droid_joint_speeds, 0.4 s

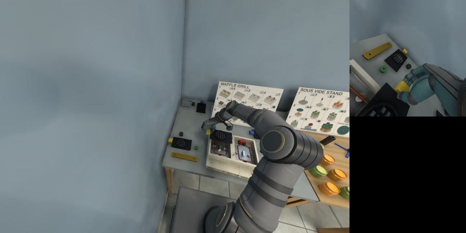R joints 27 35 33 91 15 57 -94, 497 68 115, -1 -11 -99, 7 99 -11, 20, tips 14 21 104, 20 54 105, 6 54 105. Torso joints 580. Base. Camera 19 176 695, 69 15 -71, 21 -98 0

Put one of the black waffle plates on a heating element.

[-0.06, 0.02, -0.06, 0.06, -0.09, -0.10, 0.03, 0.94, 0.000, 0.000, 0.000, 0.000, 0.000, 0.000, 0.000, 0.000, 0.000, 0.000, 0.000, 0.000, 0.000]
